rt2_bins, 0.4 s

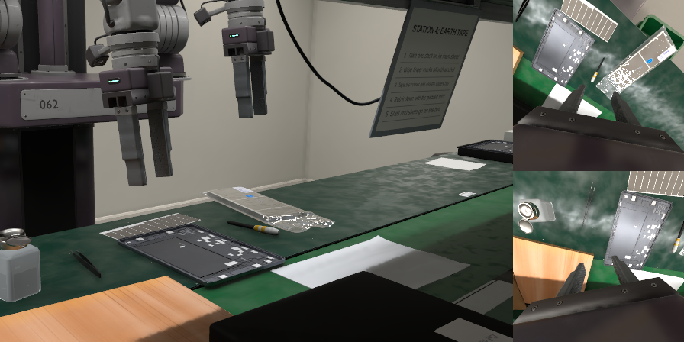R 483 -125 157, 14 6 -99, -40 92 0, 58. L 398 156 224, 11 5 -99, -39 92 0, 58. Camera 1165 -596 332, -69 69 -20, 70 71 3

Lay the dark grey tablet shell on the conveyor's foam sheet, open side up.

0 143 145 111 137 111 179 174 115 100 101 133 115 180 174
